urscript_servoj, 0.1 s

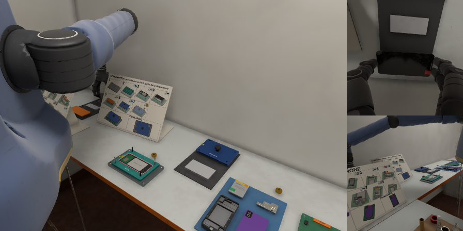R joints 96 11 -123 59 -64 21 88, 980 -91 61, 0 1 -100, 60 80 1, 140, tips 0 -82 177, 15 80 179, -15 80 179. Torso joints 735. Base. Camera -491 -471 695, 88 -6 -47, -5 -100 4
servoj([1.6713, 0.1841, -2.1492, 1.0235, -1.1193, 0.3619, 1.5426])
rq_move(21)
set_thumb([0.000, -0.082, 0.177])
set_index([0.015, 0.080, 0.179])
set_middle([-0.015, 0.080, 0.179])
set_torso([0.735])
set_base([0.000, 0.000, 0.0000])

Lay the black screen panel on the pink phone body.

servoj([1.6821, 0.1871, -2.1402, 1.0413, -1.1295, 0.3583, 1.5519])
rq_move(45)
set_thumb([0.000, -0.074, 0.179])
set_index([0.015, 0.073, 0.180])
set_middle([-0.015, 0.072, 0.180])
set_base([0.000, 0.000, -0.0001])
